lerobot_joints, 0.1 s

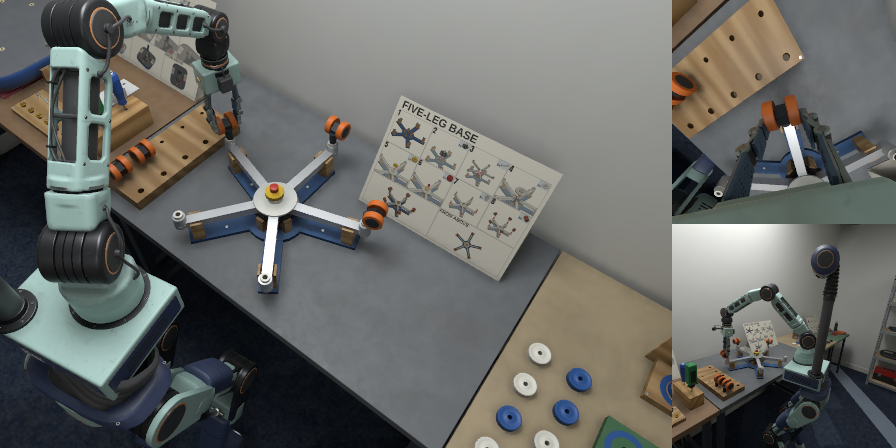R joints -24 40 -21 86 16 56 -61, 580 102 157, 1 0 -100, 87 -50 0, 52. Torso joints 332. Base. Camera -228 -565 1091, 55 23 -80, 43 -90 4
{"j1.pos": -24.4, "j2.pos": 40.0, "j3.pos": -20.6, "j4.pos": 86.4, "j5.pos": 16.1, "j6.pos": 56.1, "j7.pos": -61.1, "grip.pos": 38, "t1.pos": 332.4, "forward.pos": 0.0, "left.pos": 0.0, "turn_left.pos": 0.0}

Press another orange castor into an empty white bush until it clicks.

{"j1.pos": -24.2, "j2.pos": 40.0, "j3.pos": -20.6, "j4.pos": 86.6, "j5.pos": 16.1, "j6.pos": 55.9, "j7.pos": -61.3, "grip.pos": 31, "t1.pos": 332.4, "forward.pos": 0.0, "left.pos": 0.0, "turn_left.pos": 0.0}
